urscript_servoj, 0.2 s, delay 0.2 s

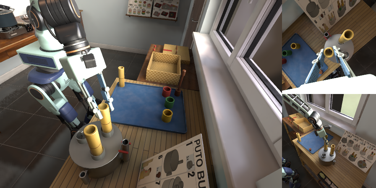R joints 20 28 -27 105 33 34 -41, 468 -363 248, 32 -16 -94, -45 -89 0, 34. Torso joints 404. Base. Camera 634 -643 586, -12 75 -66, 98 20 6
servoj([0.3558, 0.4804, -0.4797, 1.8353, 0.5824, 0.5929, -0.7216])
rq_move(192)
set_torso([0.404])
set_base([0.000, 0.000, 0.0000])

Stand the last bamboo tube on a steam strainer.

servoj([0.3518, 0.4758, -0.4842, 1.8331, 0.5766, 0.5991, -0.7155])
rq_move(162)
